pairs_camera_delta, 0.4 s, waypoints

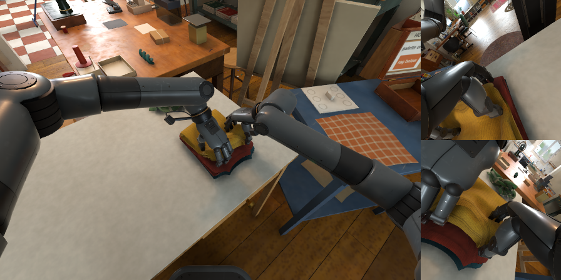R 102 -21 714, 1 62 78, -69 -56 46, 72, tips 17 2 124, 28 91 125, 6 91 125, -17 92 121. L 5 51 660, -1 62 79, -73 -54 42, 64, tips 16 -4 123, 27 -84 125, 6 -85 124, -15 -79 121. Base. Head 0 52. Camera 1354, 0 -62 -79

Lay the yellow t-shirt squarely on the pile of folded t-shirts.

R: position x=+5 y=+5 z=+0 rotation rx=-0.5 ry=+0.3 rz=-0.1 grip=-3 thumb thumb_x=+0 thumb_y=-1 thumb_z=+0 index index_x=+0 index_y=-2 index_z=+0 middle middle_x=+0 middle_y=-2 middle_z=+0 ring ring_x=+0 ring_y=+0 ring_z=+0 | L: position x=+4 y=+5 z=-2 rotation rx=-0.3 ry=-0.5 rz=-0.6 grip=-15 thumb thumb_x=+0 thumb_y=-4 thumb_z=+0 index index_x=+1 index_y=-1 index_z=+0 middle middle_x=+0 middle_y=+0 middle_z=+0 ring ring_x=+0 ring_y=+0 ring_z=+0 | base forward=+0 left=+0 turn_left=+0.0 | head pan=+0.1 tilt=+0.0
